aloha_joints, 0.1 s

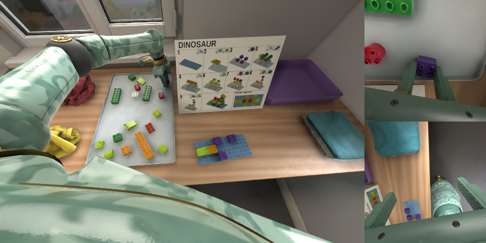R joints 164 77 -126 96 -136 149 -166, 417 -488 356, 0 0 -100, -85 -53 0, 110. L joints 91 33 -95 59 117 -84 -33, 636 264 28, 3 -13 -99, 99 13 1, 31. Torso joints 232. Base. Camera 175 20 508, 46 15 -87, 31 -95 0
[1.582, 0.583, -1.650, 1.035, 2.048, -1.464, -0.583, 0.28, 2.865, 1.344, -2.193, 1.673, -2.379, 2.604, -2.891, 1.00, 0.232, 0.000, 0.000, 0.000]

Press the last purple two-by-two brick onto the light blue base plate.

[1.614, 0.592, -1.688, 1.058, 2.073, -1.457, -0.574, 0.00, 2.867, 1.344, -2.194, 1.673, -2.381, 2.606, -2.893, 1.00, 0.232, 0.000, 0.000, 0.000]
